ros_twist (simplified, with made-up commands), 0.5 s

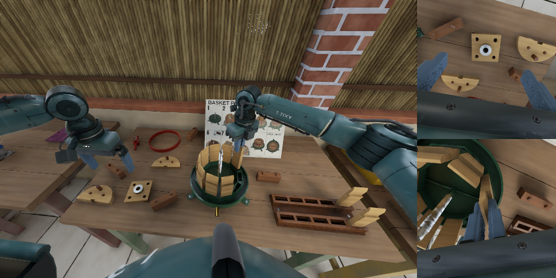R 520 -73 194, 1 0 -100, 58 -81 0, 7. L 359 329 235, 0 0 -100, 0 100 0, 110. Base. Camera 114 8 575, 76 7 -64, 9 -100 0

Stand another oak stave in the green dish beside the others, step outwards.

right_twist: {linear: {x: -0.004, y: 0.002, z: -0.015}, angular: {x: 0.00, y: 0.02, z: 0.00}}
right_gripper: {position: 0.000}
left_twist: {linear: {x: 0.000, y: 0.000, z: 0.000}, angular: {x: 0.00, y: 0.00, z: 0.00}}
left_gripper: {position: 0.110}
cmd_vel: {linear: {x: 0.000, y: 0.000}, angular: {z: 0.000}}
